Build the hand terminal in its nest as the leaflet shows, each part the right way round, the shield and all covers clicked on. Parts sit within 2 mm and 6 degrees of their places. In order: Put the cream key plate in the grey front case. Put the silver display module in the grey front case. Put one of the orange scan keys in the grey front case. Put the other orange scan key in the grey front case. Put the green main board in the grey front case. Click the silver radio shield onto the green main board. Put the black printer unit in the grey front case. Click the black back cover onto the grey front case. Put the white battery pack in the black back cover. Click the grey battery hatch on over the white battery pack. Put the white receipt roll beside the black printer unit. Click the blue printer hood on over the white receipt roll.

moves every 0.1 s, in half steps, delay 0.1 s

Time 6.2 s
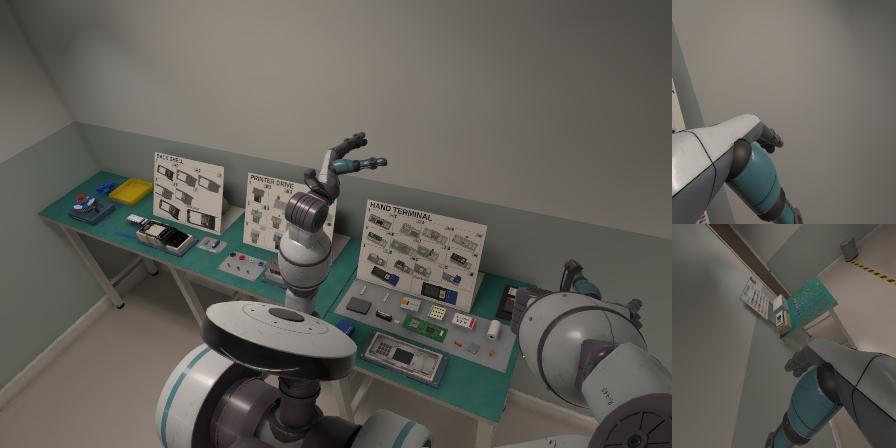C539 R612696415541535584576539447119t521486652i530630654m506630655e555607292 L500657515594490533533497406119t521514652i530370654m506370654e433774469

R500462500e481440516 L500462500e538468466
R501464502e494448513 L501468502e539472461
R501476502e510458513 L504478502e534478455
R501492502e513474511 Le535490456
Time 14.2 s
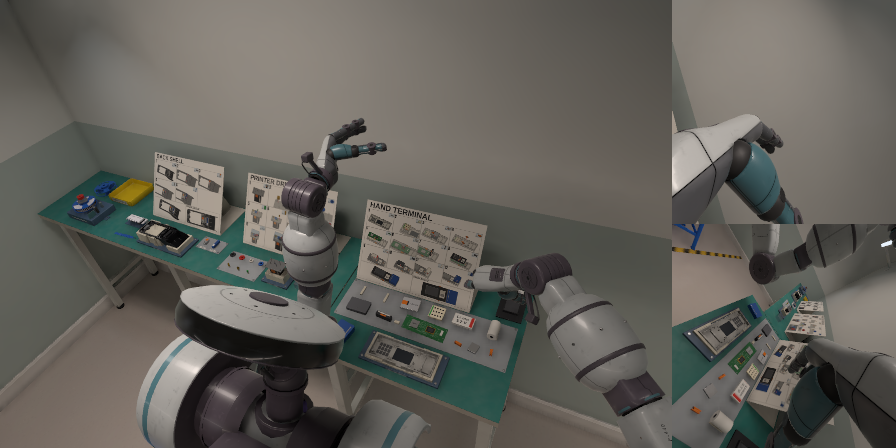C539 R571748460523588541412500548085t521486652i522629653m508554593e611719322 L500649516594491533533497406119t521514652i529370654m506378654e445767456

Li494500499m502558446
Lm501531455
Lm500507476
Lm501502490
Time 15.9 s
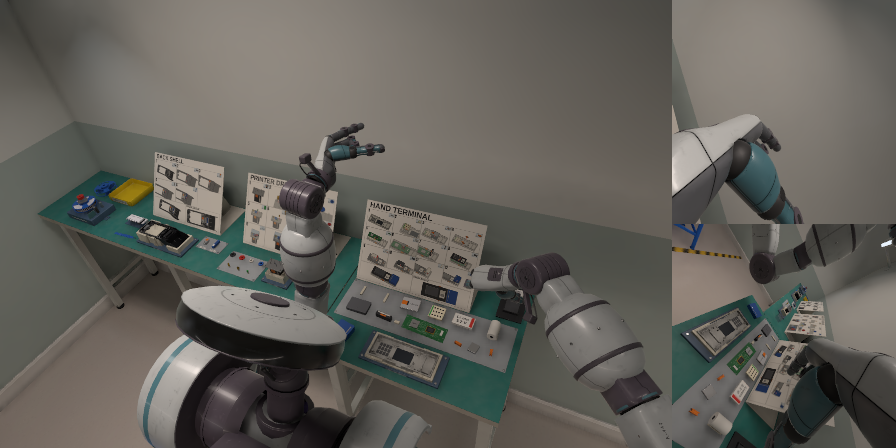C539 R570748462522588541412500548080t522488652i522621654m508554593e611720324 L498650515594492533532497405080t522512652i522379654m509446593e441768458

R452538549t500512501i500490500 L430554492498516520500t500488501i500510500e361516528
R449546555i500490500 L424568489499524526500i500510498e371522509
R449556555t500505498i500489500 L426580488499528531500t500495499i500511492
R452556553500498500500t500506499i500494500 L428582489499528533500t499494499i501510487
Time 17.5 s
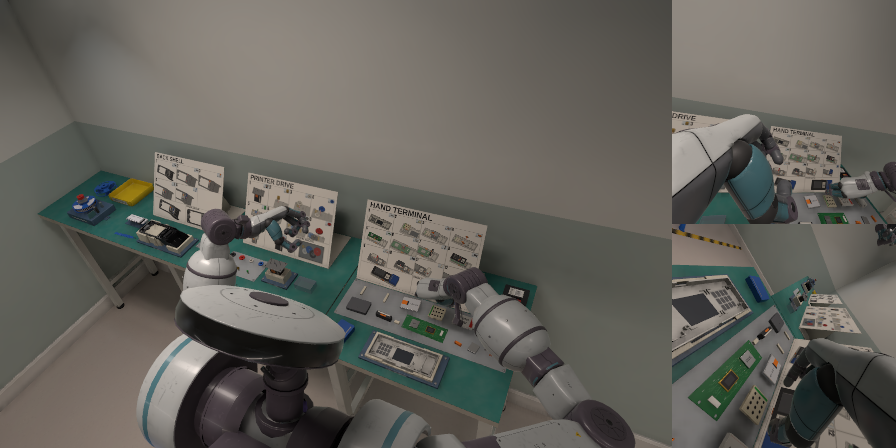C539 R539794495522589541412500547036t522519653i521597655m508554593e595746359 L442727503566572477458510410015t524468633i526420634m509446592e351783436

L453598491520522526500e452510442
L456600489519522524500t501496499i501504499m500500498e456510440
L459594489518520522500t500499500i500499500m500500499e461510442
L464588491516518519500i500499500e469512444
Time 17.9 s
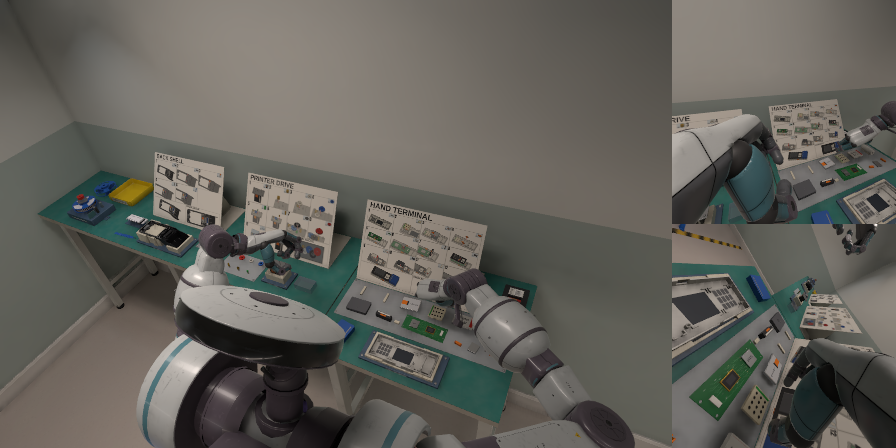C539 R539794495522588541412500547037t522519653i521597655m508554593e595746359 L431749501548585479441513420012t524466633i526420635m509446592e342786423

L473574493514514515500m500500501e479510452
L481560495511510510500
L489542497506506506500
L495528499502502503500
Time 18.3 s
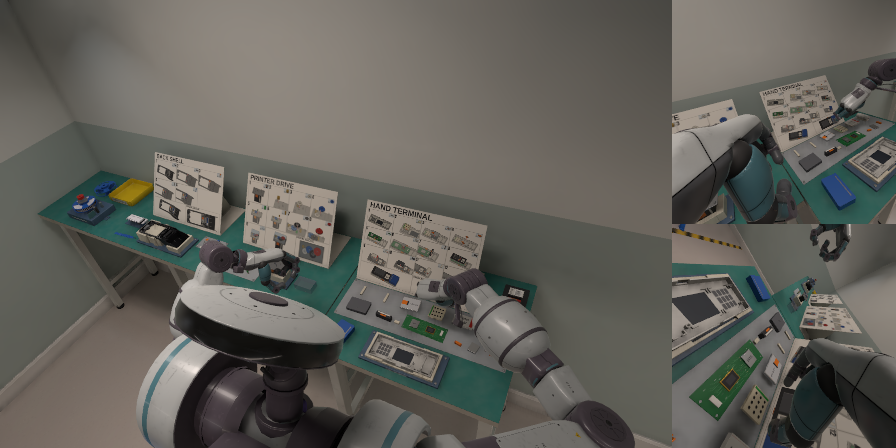C539 R539794495522588541412500547037t522519653i521597655m508554593e595746359 L425763499538591483433514427014t524466633i526418635m509446593e339788415

L497514499
hold
hold
hold
R500510500
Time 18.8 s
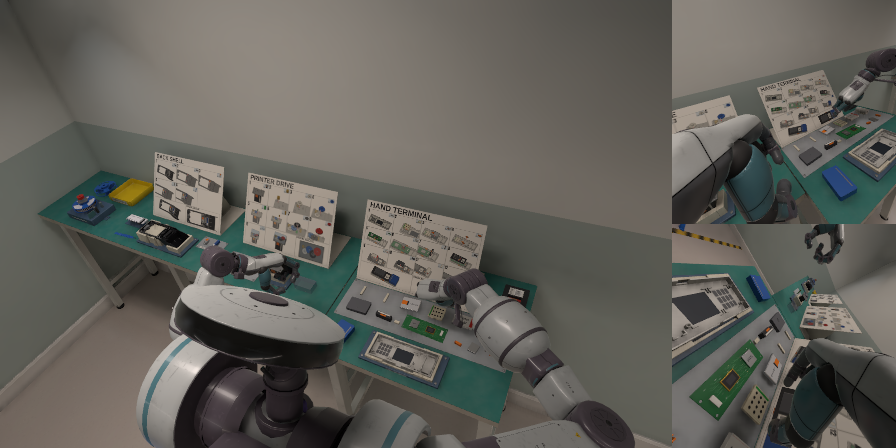C539 R539794495522588541412500547037t522519653i521597655m508554593e595746359 L424767499537592484432514428014t524466633i526418635m509446593e338788413

R500518500500498500500
R502520499
R502518499
R500518500
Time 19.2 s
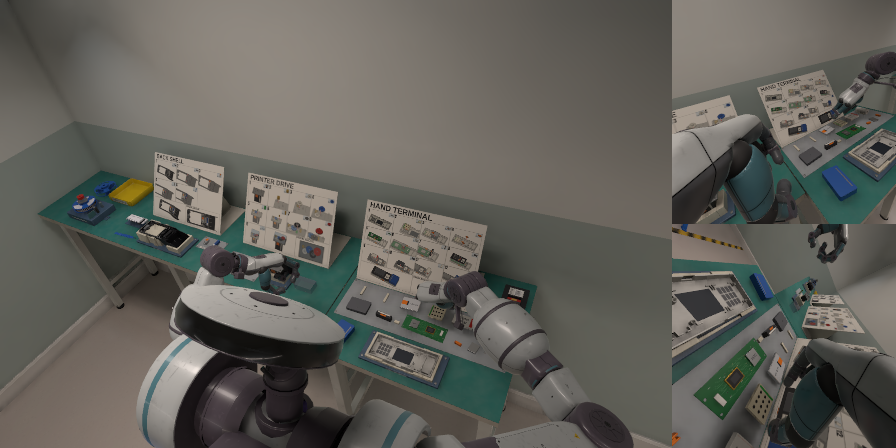C539 R539797495522588541412500547037t522519653i521597655m508554593e594747359 L424767499537592484432514428014t524466633i526418635m509446593e338788413

R500518500
R500518500
R500518500
R500516500
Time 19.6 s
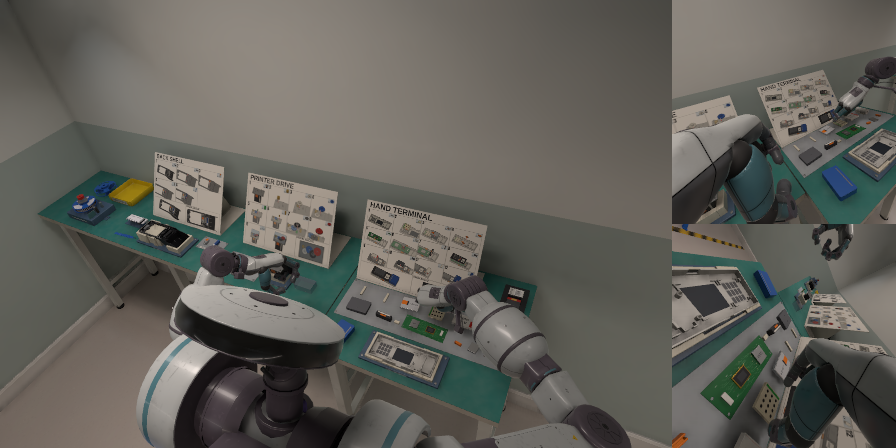C539 R539801495522589541412500547037t522519653i521597655m508554593e594749359 L424767499537592484432514428014t524466633i526418635m509446593e338788413

R500516500
R500518500
R500518500
R500518500
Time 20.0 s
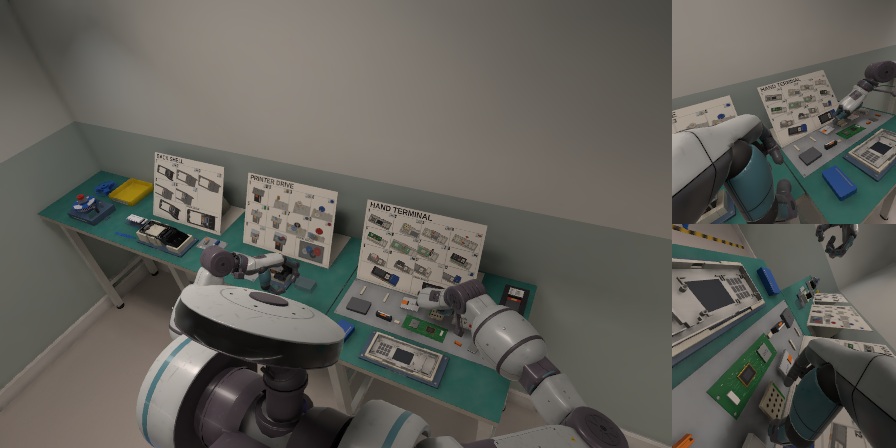C539 R539805495522588541412500547037t522519653i521597655m508554593e593751358 L424767499537592484432514428014t524466633i526418635m509446593e338788413

R498518501
R498514501
R500510500
hold
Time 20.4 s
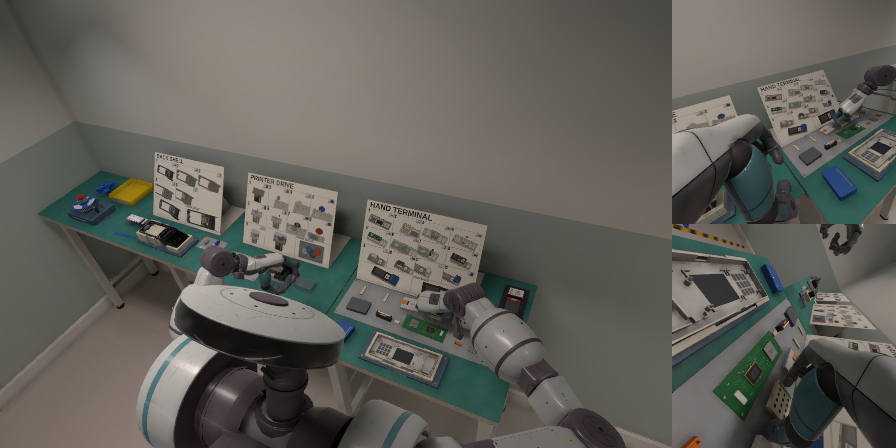C539 R539808495522589541412500547037t522519653i521597655m508554593e592752358 L424767499537592483432514428014t524466633i526418635m509446593e338788413

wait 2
Rt500504500i500497500
Rt500506500i500495500
hold
Rt500504500i501495500
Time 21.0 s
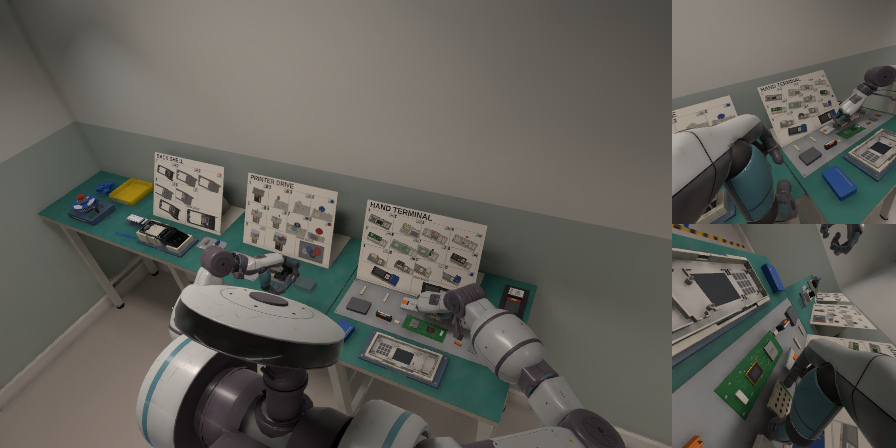C539 R539808495522588541412500547030t521523653i521593655m508554593e592752358 L424767499537592483432514428014t524466633i526418635m509446593e338788413

Rt500503500i501495500
Rt500503500i501495500
Rt500499500i500499500
Rt500502500i500497500m500500499
Rt501506499i501493499m500499496
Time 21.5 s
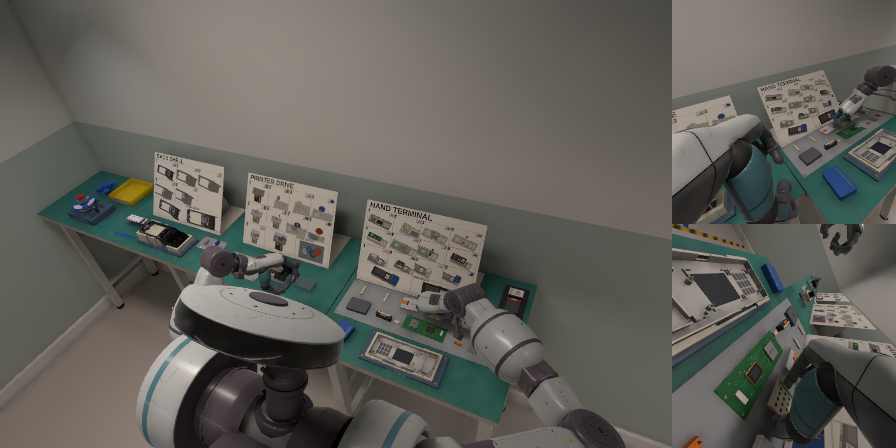C539 R539808495521588541412500547028t521524653i522591655m508554593e592752358 L424767499537592483432514428014t524466633i526418635m509446593e338788413

R500502500
Rt501507499i501492499m500500496
Rm500500496
Rm500500496
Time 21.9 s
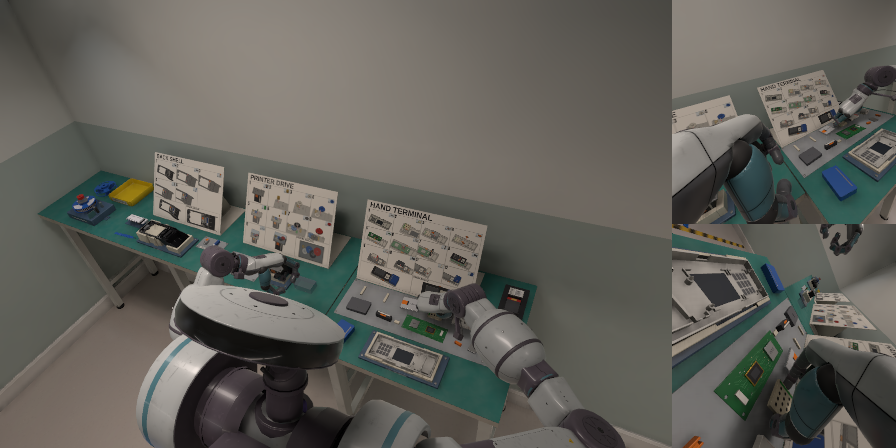C539 R539808495521588542412499547026t522526653i522590655m509554588e592752358 L424767499537592484432514428014t524466633i526418635m509446593e338788413

Rm500500496
hold
R500496500t500507499m500500496
R500488500
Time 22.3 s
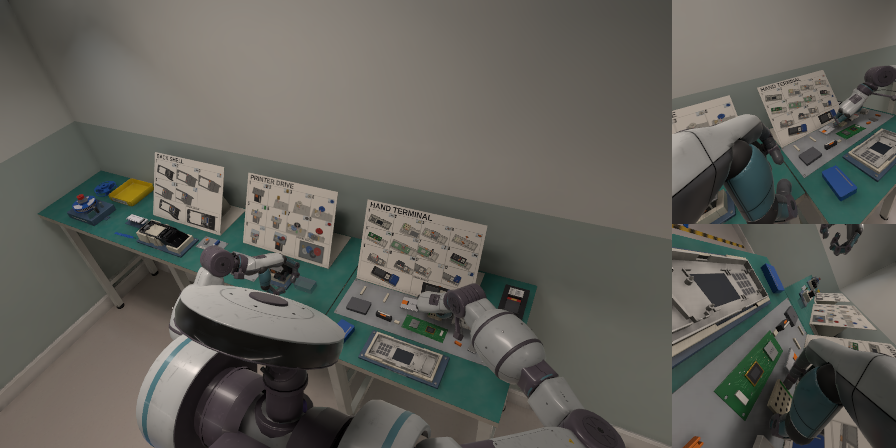C539 R539808495521588541412500547026t522526653i522590655m509554584e592752358 L424767499537592483432514428014t524466633i526418635m509446593e338788413

R494474497m500500497
R483462487m500501498
R462460471
R439466455m500502498e510494485
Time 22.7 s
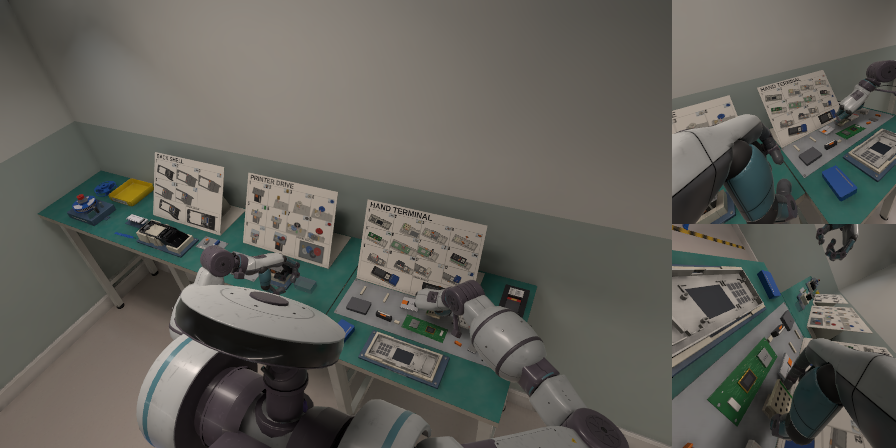C539 R535801492522588541412500547026t521526653i522590655m509555580e593751357 L424767499537592483432514428014t524466633i526418635m509446593e338788413

R423476441
R416484436
R412492433
R411498432
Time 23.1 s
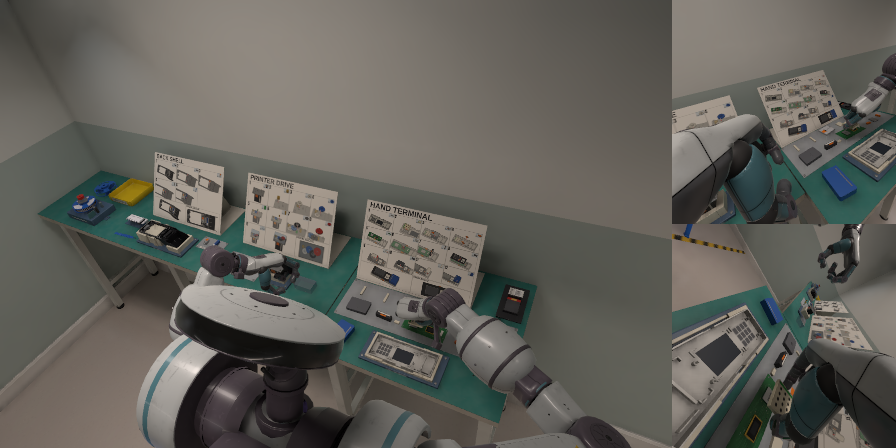C539 R520797480522588542412500547027t521526653i522590655m509556578e594752354 L424767499537592483432514428014t524466633i526418635m509446593e338788413

R416504436
R422510442
R435514452
R451520464
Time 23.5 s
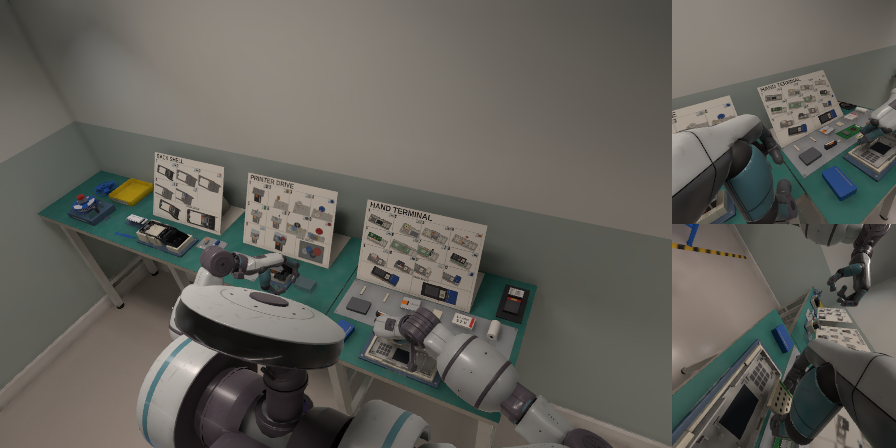C539 R502798466522588541412500547027t521526653i522590655m509556578e591759351 L424767499537592483432514428014t524466633i526418635m509446593e338788413

R470522476
R486520488
R495516496
hold
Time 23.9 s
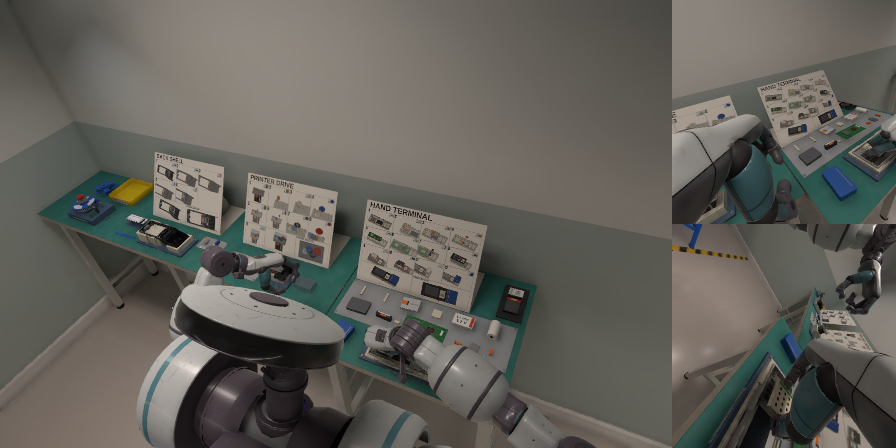C539 R496803462522588541412500547027t521526653i522590655m509556578e588764349 L424767499537592483432514428014t524466633i526418635m509446593e338788413

hold
hold
R498502501
R498504504502502499500
R499508503
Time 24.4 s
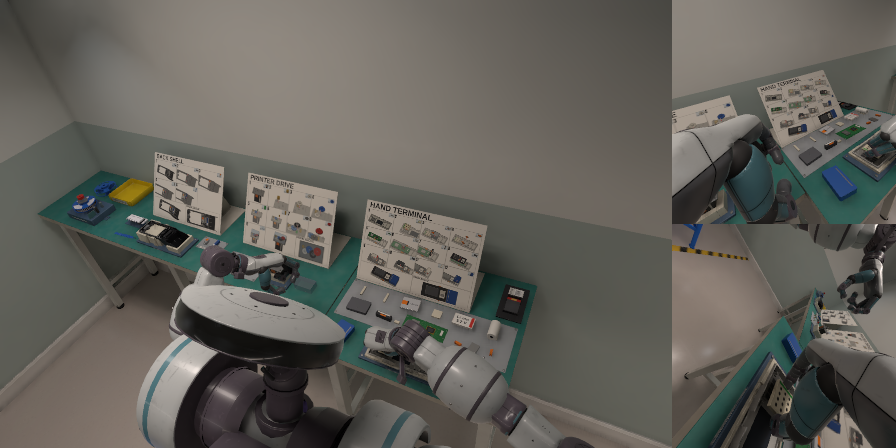C539 R496803462522588541412500547027t521526653i522590655m509556578e587764349 L424767499537592484432514428014t524466633i526418635m509446593e338788413

R500512500
R500512500
R500508500
R500504500
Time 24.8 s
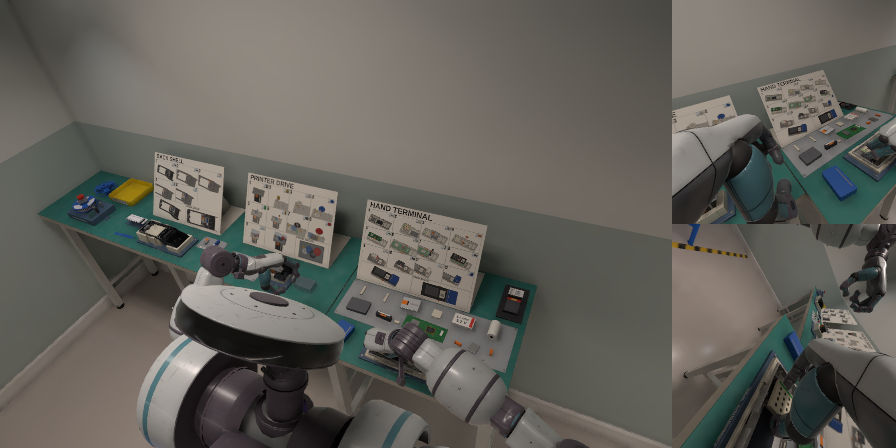C539 R496805462522588542412500547027t521526653i522590655m509556578e586765348 L424767499537592483432514428014t524466633i526418635m509446593e338788413

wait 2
Rt500503500i500496500
Rt500499500i500499500
Ri500501500
hold
Rt500500499i500502500
Rt500499500i500502500
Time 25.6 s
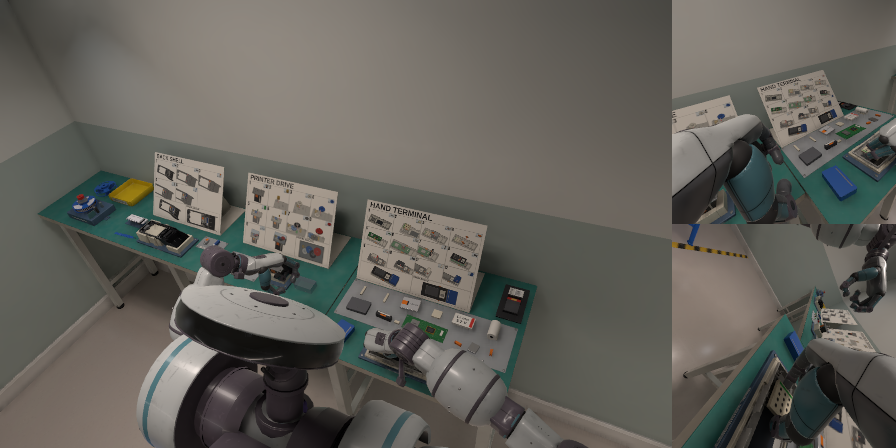C539 R496806462522588542412500547029t521524653i522590655m509556578e586765348 L424767499537592483432514428014t524466633i526418635m509446593e338788413

Rt500497500i499504500
hold
Rt500499500i499504500
Rt500501500
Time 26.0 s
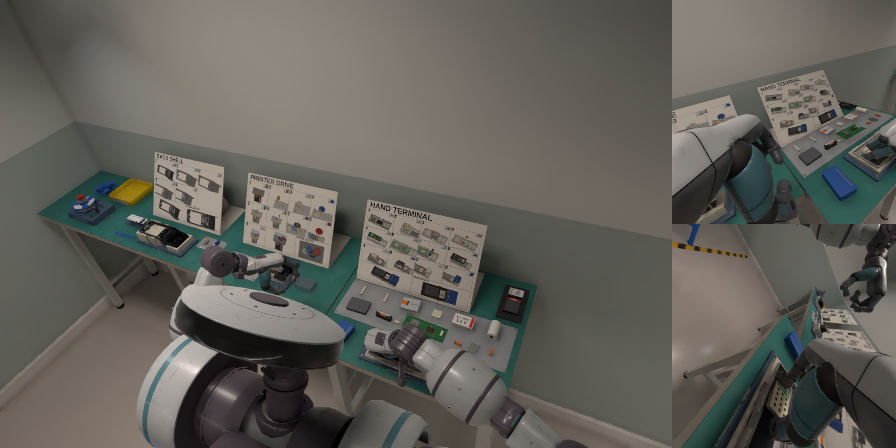C539 R496806462522588542412500547033t521521653i521594655m509556578e586766348 L424767499537592483432514428014t524466633i526418635m509446593e338788413

Ri500502500
hold
R502498499504500507500
R503494498511500519500
R507492496516498528500i500499500m500499504
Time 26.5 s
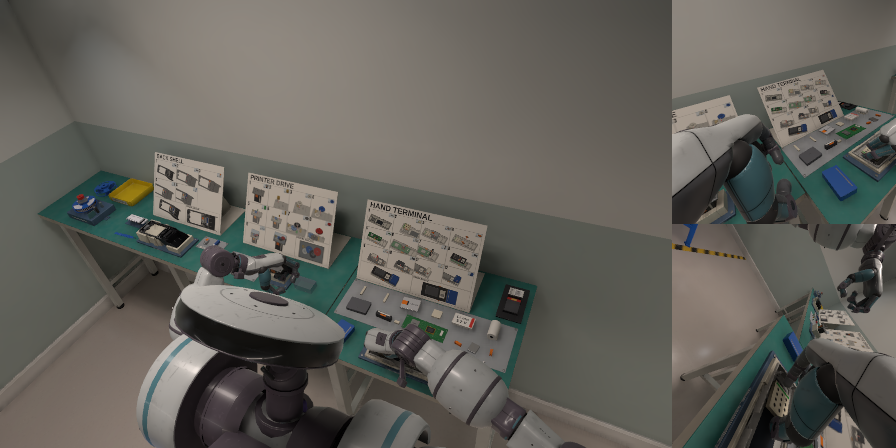C539 R496805462519588544412495547033t521522653i521595655m509556578e587766347 L424767499537592483432514428014t524466633i526418635m509446593e338788413

R509490495518498531500t501500500
R508492498514500524500
R504498500507500512500m500500502
Rm500500501
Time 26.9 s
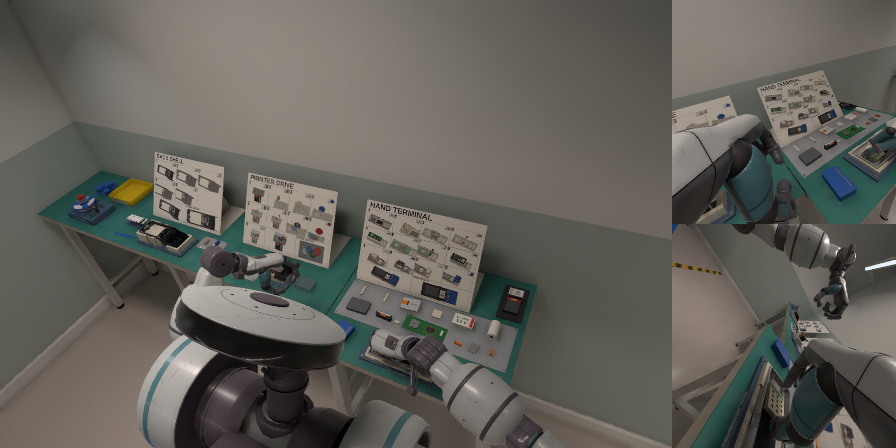C539 R497803462503585552415475546032t521523653i521595655m509555582e589765335 L424767499537592484432514428014t524466633i526418635m509446593e338788413

hold
hold
R497500502
R496500505501502502500t500499501
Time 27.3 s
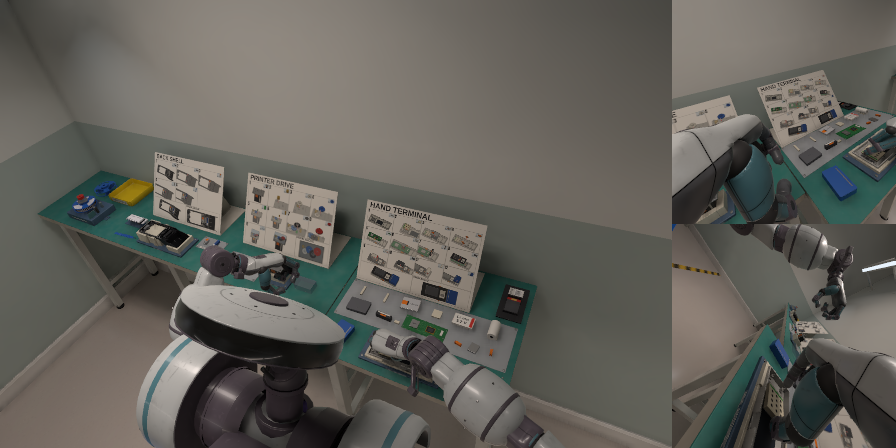C539 R496803462502585553415474545032t521523653i521595655m509555583e589765335 L424767499537592484432514428014t524466633i526418635m509446593e338788413

R492500507
R491500505
R491502505t501500500
R491502505
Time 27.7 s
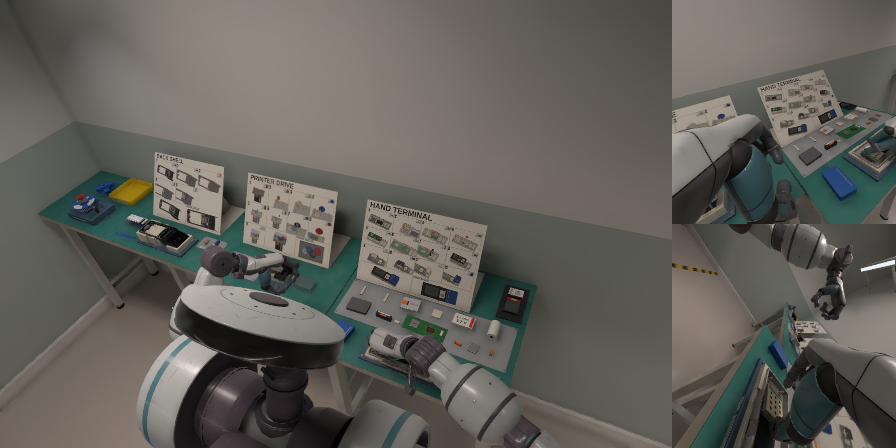C539 R495803463502585553415473546033t521521654i521595655m509555583e588766335 L424767499537592484432514428014t524466633i526418635m509446593e338788413

R490502503
R489502504
R490502506t502501500
R491502505t502502499
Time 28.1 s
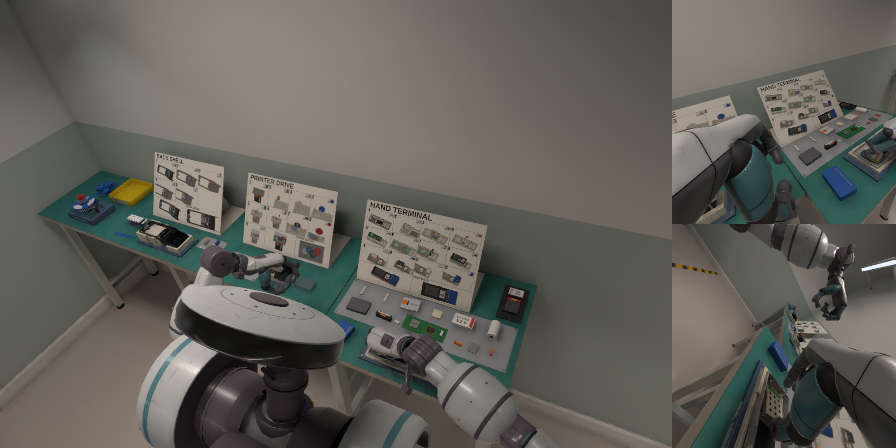C539 R493803464503585553415474546034t520520653i521595655m509555583e587768337 L424767499537592484432514428014t524466633i526418635m509446593e338788413

R495502503t503503499
hold
Rt504505500
Rt504506500 L500500500
R497500502t504507500
R497494502
